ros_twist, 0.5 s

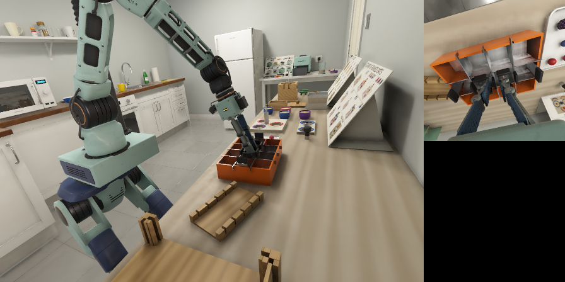R 465 242 74, 37 4 -93, -10 100 0, 24. Base. Camera 716 -364 366, -52 77 -37, 85 51 -13

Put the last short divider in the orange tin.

twist: {linear: {x: -0.008, y: -0.001, z: 0.066}, angular: {x: 0.00, y: 0.00, z: 0.00}}
gripper: {position: 0.064}
cmd_vel: {linear: {x: 0.000, y: 0.000}, angular: {z: 0.000}}
